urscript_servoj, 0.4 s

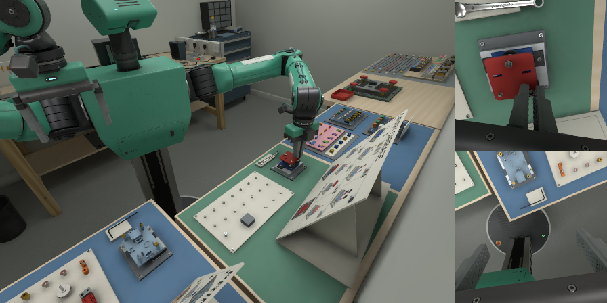R joints 125 46 -79 121 -49 106 -97, 363 -176 341, 0 0 -100, 0 -100 0, 110. L joints 117 82 -117 122 93 -87 -146, 446 426 69, 1 0 -100, 10 100 0, 7. Torso joints 556. Camera 891 -115 556, -71 40 -58, 52 85 -5
servoj([2.1885, 0.8094, -1.3848, 2.1201, -0.8512, 1.8464, -1.6845]) # right
rq_move(0) # right
servoj([2.0421, 1.4241, -2.0431, 2.1254, 1.6149, -1.5251, -2.5528]) # left
rq_move(239) # left
set_torso([0.556])

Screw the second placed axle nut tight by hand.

servoj([2.0405, 1.4244, -2.0424, 2.1250, 1.6160, -1.5252, -2.5327]) # left
rq_move(204) # left
